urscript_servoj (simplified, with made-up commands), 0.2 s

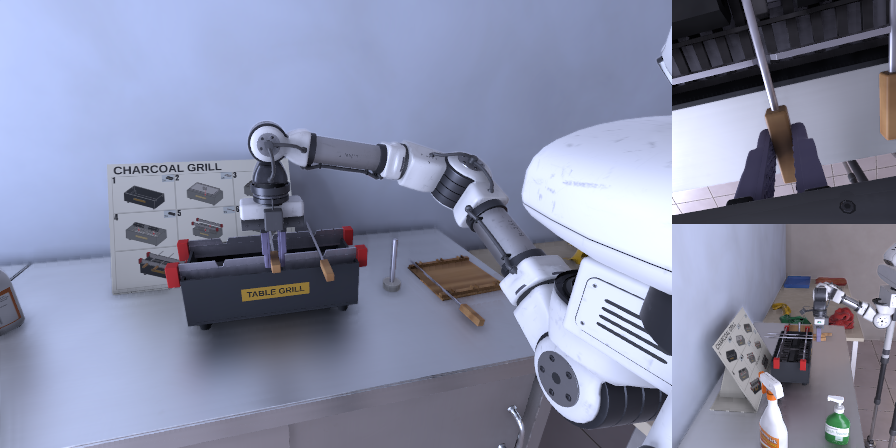R joints 13 115 -80 89 -65 99 88, 652 305 175, 0 1 -100, -13 -99 -1, 16. Torso joints 672. Base. Camera 62 412 479, 87 -34 -36, -36 -93 1
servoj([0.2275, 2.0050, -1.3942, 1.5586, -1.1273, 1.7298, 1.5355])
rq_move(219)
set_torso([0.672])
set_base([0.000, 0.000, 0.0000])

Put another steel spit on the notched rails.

servoj([0.2083, 2.0010, -1.4196, 1.5514, -1.1315, 1.7411, 1.5370])
rq_move(254)
